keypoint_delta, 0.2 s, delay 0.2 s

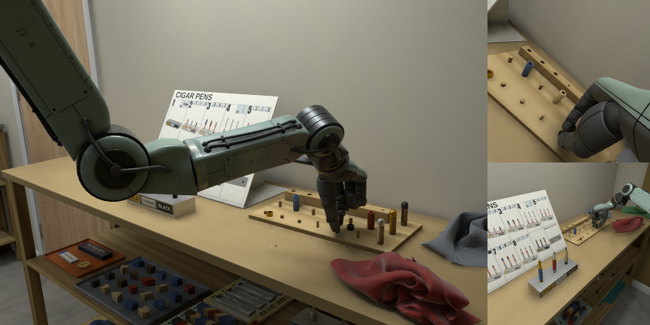R 181 376 916, 5 100 7, 54 -9 84, 0, tips 20 43 149, 22 68 151, 7 52 90, -13 49 80. Camera 414, -1 26 97, 100 4 0

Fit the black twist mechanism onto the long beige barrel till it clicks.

R500499499499499501499499501t501511497i502489496m500500495r500500496
